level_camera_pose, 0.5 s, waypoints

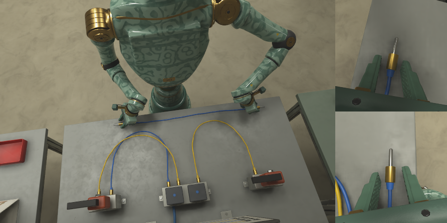R -296 1067 415, -54 82 -18, -32 0 95, 35. L 424 1067 494, 60 80 7, 11 0 -99, 32. Base. Camera 1083, -4 91 41, 100 5 0
R426767354446582482468500595035 L606767373560580507511500401032 B500500500

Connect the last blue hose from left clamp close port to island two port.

R426767354446582482468499595000 L606767373560580506511500401000
